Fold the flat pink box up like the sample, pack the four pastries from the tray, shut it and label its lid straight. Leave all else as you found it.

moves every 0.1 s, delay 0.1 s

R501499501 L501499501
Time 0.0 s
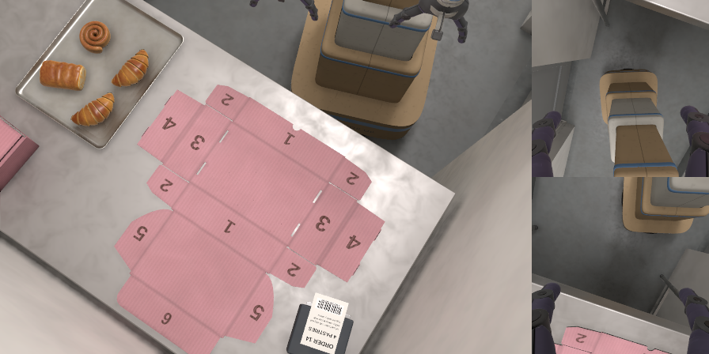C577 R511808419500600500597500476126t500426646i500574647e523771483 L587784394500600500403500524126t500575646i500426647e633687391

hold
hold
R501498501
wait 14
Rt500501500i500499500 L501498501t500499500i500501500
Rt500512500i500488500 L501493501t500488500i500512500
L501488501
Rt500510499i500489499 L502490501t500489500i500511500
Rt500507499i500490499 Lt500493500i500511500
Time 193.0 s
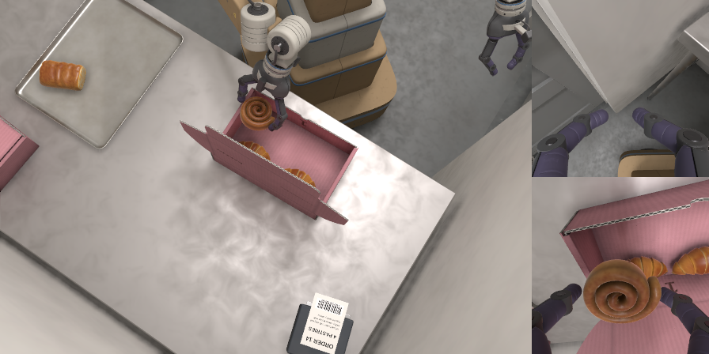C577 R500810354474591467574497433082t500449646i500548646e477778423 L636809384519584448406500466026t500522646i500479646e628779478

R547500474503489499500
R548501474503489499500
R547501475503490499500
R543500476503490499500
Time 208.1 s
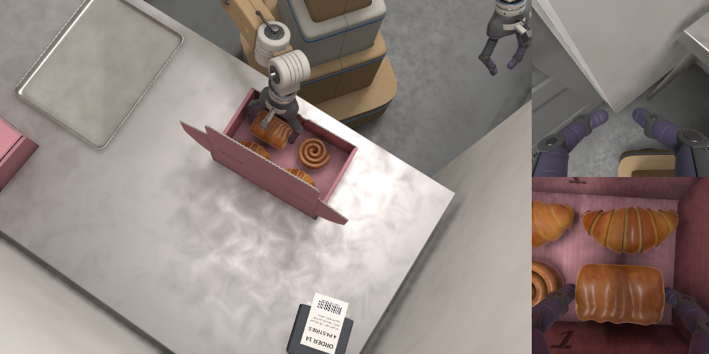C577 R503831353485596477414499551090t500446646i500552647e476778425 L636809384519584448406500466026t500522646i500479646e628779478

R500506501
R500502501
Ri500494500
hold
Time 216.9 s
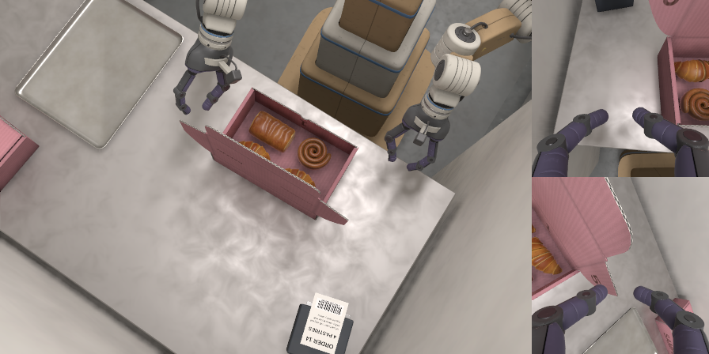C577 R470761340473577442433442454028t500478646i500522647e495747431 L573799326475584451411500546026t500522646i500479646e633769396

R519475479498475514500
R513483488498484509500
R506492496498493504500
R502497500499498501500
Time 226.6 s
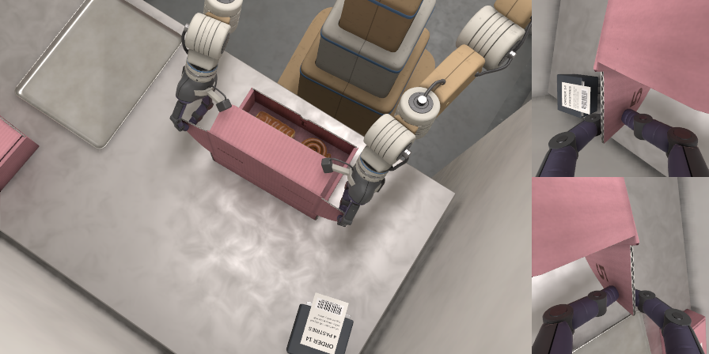C577 R459789343474587457430453446000t500492643i500507644e495749433 L539790295475587458515547587000t500508643i500493644e603741370

R511500513492517493500t500521488i500468478 L507500516503483510500t500481490i500530481
R515500515490521491500t500523486i500465475 L507500520504478513500t500477486i500536475
R520501515487523490500t500523486i500464475 L506501524503476516500t500476486i500537474
R524502515485524490500 L504503527502476518500t500478487
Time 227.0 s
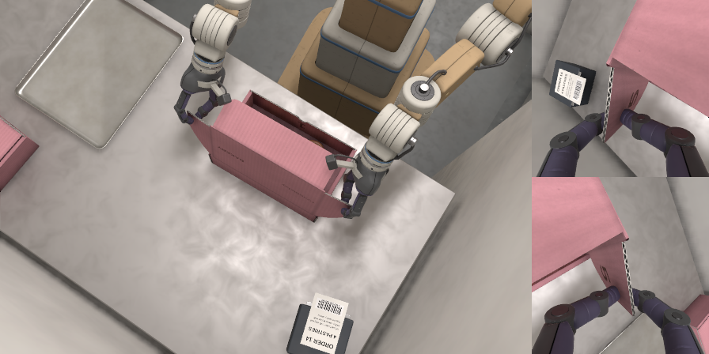C577 R464789348473584454415456471000t500493643i500507644e499756440 L541791301473585454484543589000t500506643i500492644e606751378

R526503513484523490500 L500504528501477518500e511521523
R526504511484523490500 L497505528501477519500
R526504507484522490500 L495505526501478519500e506514521
R526504504484519490500 L492505524501481519500e506510517
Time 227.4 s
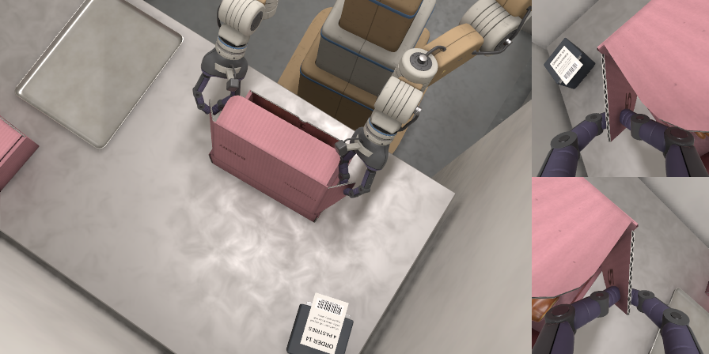C577 R473791353467577446406468511000t500493643i500506644e505763448 L541793312468578446446532578000t500506643i500493644e611759387

R525505501485516492500 L490505521500484517500e506508513
R522504499486513494500 L489505519499488515500e504506510
R519505499487509497500 L491506516497491513500e505506511
R515505502489505500500 L495506514495495510500
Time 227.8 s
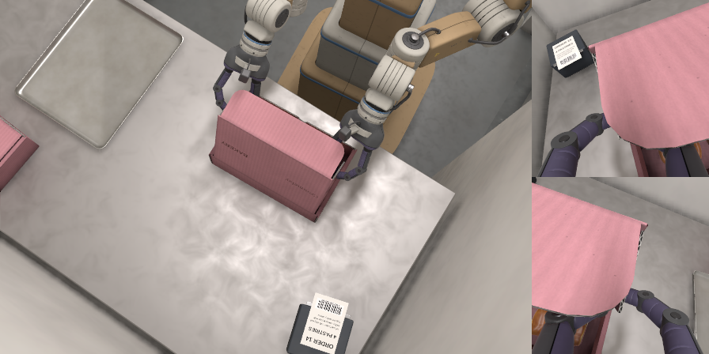C577 R482794353463569438408484537000t500492644i500505643e514766452 L537795320463569438424516563000t500507644i500494644e614762392

R512508507488502504500t500523486i500467477 L500510514491498509500t500477485i500535476
R510513512485501508500e508511532 L504514515486500509500
R510518515482499511500 L508519516482501510500
R509522517481498513500 L510523516479502511500
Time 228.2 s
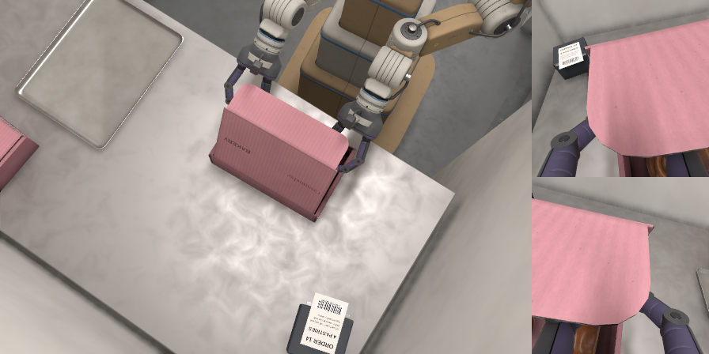C577 R485799356456554429411485544000t500492644i500505643e518770464 L538800324458554427419515557000t500507644i500494644e620767400

R506523516482498513500 L512524513480502510500
R502521515484498512500i500468479 L512522508482502507500
R500515511489498509500t500512494i500483492 L510516505487502505500
Rt500499500i500500501
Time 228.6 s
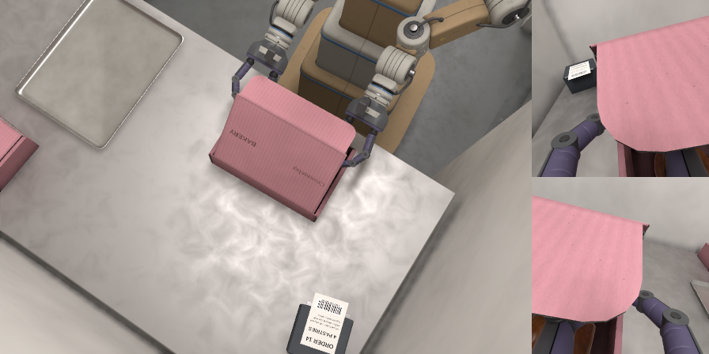C577 R487808362450528418413481546000t500492644i500505643e519771472 L543808327452528417418519554000t500507644i500494643e624769405

R501499502t500498500i500502500
R501498501499500501500t500496500i500504500
Rt500488500i500513500
Rt500475501i500529501
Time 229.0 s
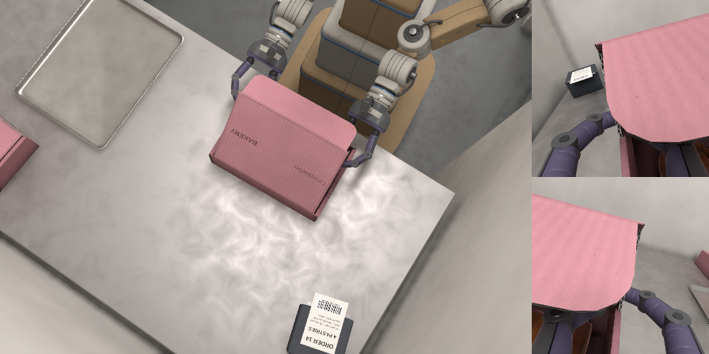C577 R487808362450524417414480546009t500486644i500512645e519771472 L543809328450525417418520555000t500507644i500494643e625769405

Ri500531501
Rt500486501i500518501 L501499501
Ri500505501
hold
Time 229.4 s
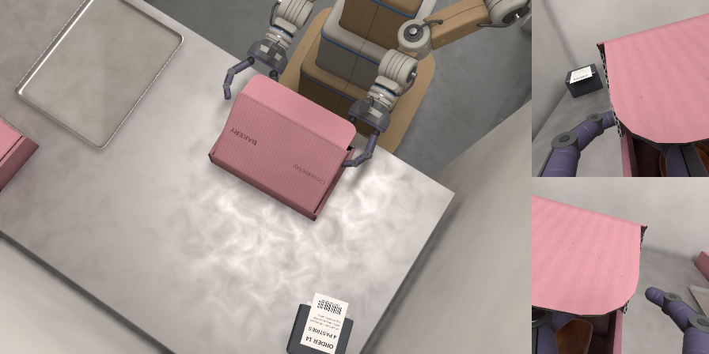C577 R487808362450524417414480546056t500465646i500538646e519771472 L543809328450525417419520555000t500507644i500494643e625769405

hold
hold
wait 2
R505496512 Lt500476485i500533477
R511492528
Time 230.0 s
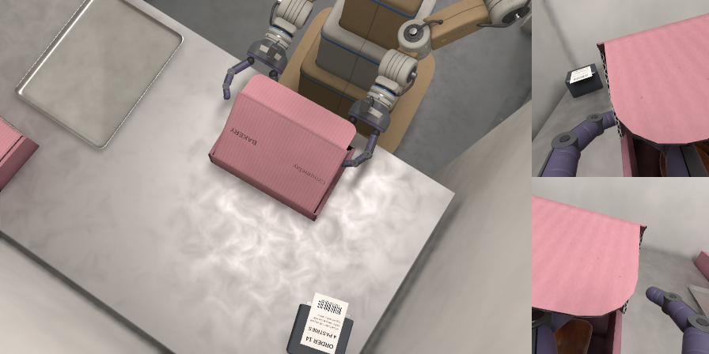C577 R487808364450524417414480546056t500464646i500536647e519771474 L543809328450525417419520555000t500507644i500494643e625769405

R503485537509497505500
R485479535522491512500e468499537
R476474527530486516500e455496526
R477472518532484516500e456495510
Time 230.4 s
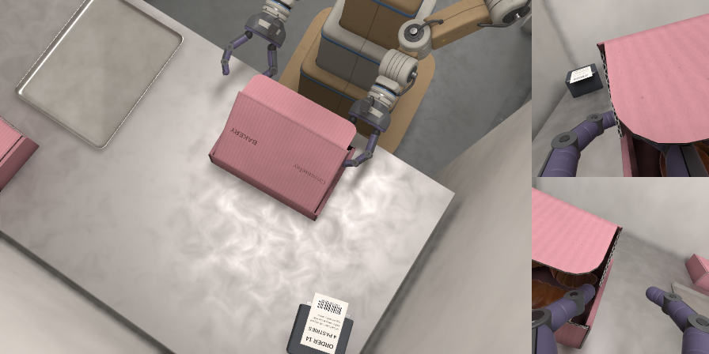C577 R484800378455540420414458528056t500464646i500536647e509771489 L543809328450525417419520555000t500507644i500494643e625769405

R482469508532482515500
R488467499531480514500
R495466490531478513500
R500467484531477511500
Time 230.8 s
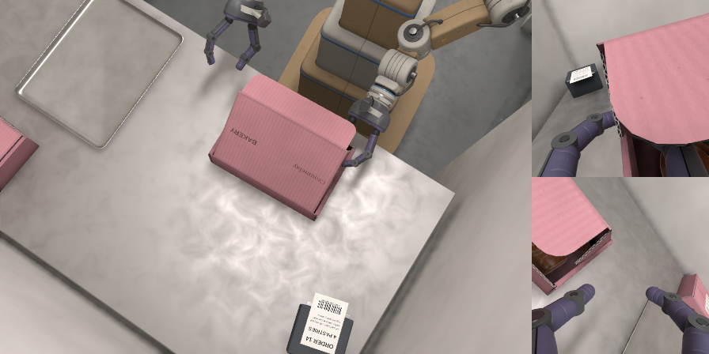C577 R478788378466565432424439479056t500464646i500536647e493768480 L543809328450525417419520555000t500507644i500494643e625769405

R510470478532477508500
R524473472531478504500
R535477467529479500500
R543482465527481497500
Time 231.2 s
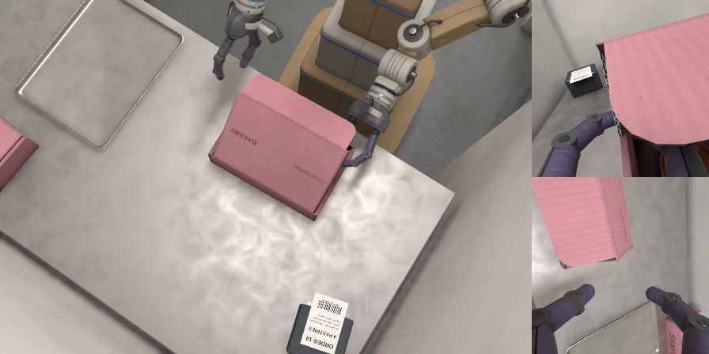C577 R487779367479588458443454432056t500464646i500536647e495761450 L543809328450525417419520555000t500507644i500494643e625769405

R536487473520486497500
R518494489509494498500
hold
hold
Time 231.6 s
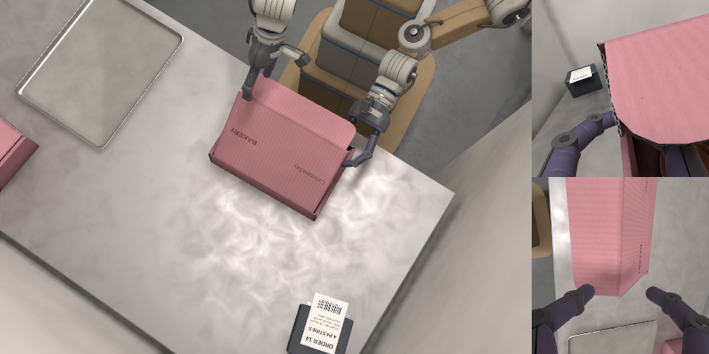C577 R496776361486595473451469418056t500464646i500536647e501753435 L543809328450525417419520555000t500507644i500494643e625769405

hold
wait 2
R501499500 L501499500
hold
hold
